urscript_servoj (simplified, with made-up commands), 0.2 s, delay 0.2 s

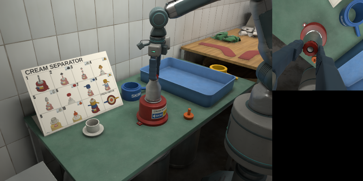R joints -33 20 94 -1 65 -164, 484 290 226, 1 0 -100, 29 -96 1, 39. Torso joints 103. Base. Camera 35 1102 637, 50 -73 -47, -83 -56 0
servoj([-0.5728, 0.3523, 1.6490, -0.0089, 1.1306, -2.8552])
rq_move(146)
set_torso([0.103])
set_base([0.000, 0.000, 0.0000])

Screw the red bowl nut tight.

servoj([-0.5778, 0.3468, 1.6553, -0.0110, 1.1365, -2.6561])
rq_move(173)
set_base([0.000, 0.000, 0.0001])
